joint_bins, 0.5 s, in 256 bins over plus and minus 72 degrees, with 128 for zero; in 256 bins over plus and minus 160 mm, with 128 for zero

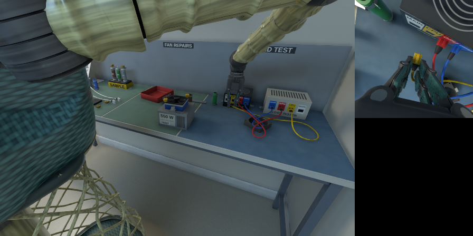R joints 105 39 48 90 104 58 21, 807 -269 915, -1 0 -100, 37 -93 0, 17. Torso joints 759. Base. Camera -29 -564 1318, 67 54 -50, 62 -78 -2

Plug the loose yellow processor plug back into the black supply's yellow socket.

128 126 128 126 130 128 139 0 128 128 128 128
